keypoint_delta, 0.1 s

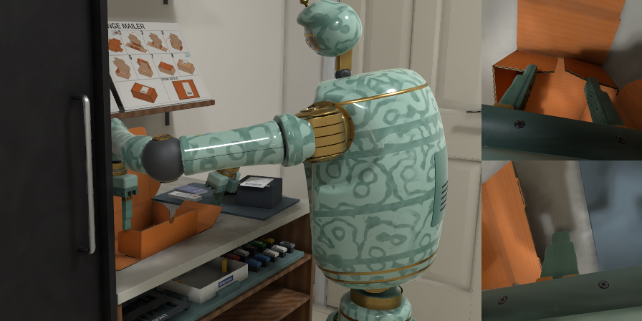R -74 521 1766, -29 95 13, 52 4 86, 0. L -299 461 1438, 0 100 -2, -84 2 54, 61. Base. Camera 544, 0 21 98, 100 -1 0

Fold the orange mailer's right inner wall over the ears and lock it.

R499504499500500500500500500 L499509500499500501506499496
